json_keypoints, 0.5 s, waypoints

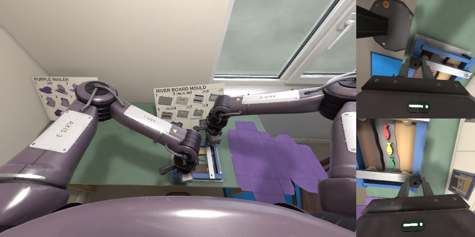R 437 -171 82, 0 0 -100, 99 17 0, 31. L 270 -27 82, 0 0 -100, 98 19 0, 31. Base. Head 0 52. Camera 131 -2 694, 61 0 -79, 0 -100 0
{"right": {"points": [437.2, -170.5, 201.5, 412.1, -174.8, 81.6, 461.9, -166.2, 81.5]}, "left": {"points": [270.2, -26.8, 201.8, 294.8, -21.9, 81.8, 245.0, -31.6, 81.9]}, "base": [0.0, 0.0, 0.000], "head": [0.001, 0.909]}

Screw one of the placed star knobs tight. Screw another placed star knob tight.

{"right": {"points": [436.6, -172.0, 200.6, 422.7, -158.7, 80.6, 450.1, -184.8, 80.5]}, "left": {"points": [270.7, -27.0, 202.0, 284.3, -39.2, 81.9, 256.4, -14.0, 82.0]}, "base": [0.2, 0.4, 0.000]}
